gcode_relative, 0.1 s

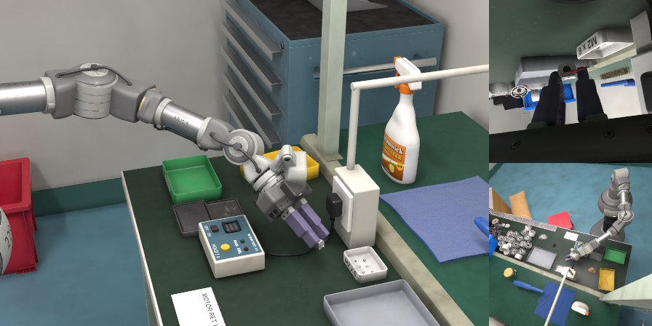R 738 -232 70, 43 -70 -57, 85 52 1, 18. Camera 328 -1212 837, 23 84 -50, 96 -28 -2

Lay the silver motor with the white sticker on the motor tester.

G91 G1 X-8.1 Y3.9 Z3.6 A0.2 B-0.2 C2.8 S9.0
